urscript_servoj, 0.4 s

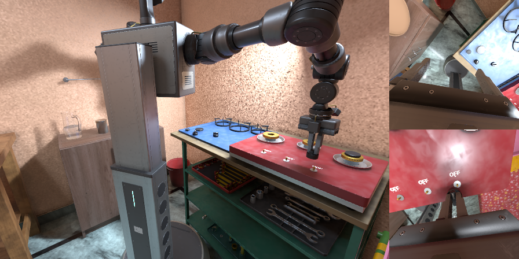R joints 80 128 -110 109 -62 -3 -80, 42 -670 158, 0 0 -100, -52 -85 0, 11. L joints 120 17 -118 83 -75 31 153, 583 187 392, 0 0 -100, 0 -100 0, 110. Torso joints 883. Base. Camera -677 -492 436, 89 36 -30, 37 -93 -2
servoj([1.4039, 2.2394, -1.9190, 1.8972, -1.0819, -0.0497, -1.3958]) # right
rq_move(230) # right
servoj([2.0991, 0.2951, -2.0617, 1.4552, -1.3107, 0.5371, 2.6766]) # left
rq_move(0) # left
set_torso([0.883])
set_base([0.000, 0.000, 0.0000])

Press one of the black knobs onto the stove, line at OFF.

servoj([1.4347, 2.2422, -2.0011, 1.8447, -1.0293, -0.0586, -1.4598]) # right
rq_move(255) # right
servoj([2.1016, 0.2979, -2.0606, 1.4591, -1.3117, 0.5372, 2.6773]) # left
set_torso([0.882])
set_base([0.000, 0.000, -0.0004])
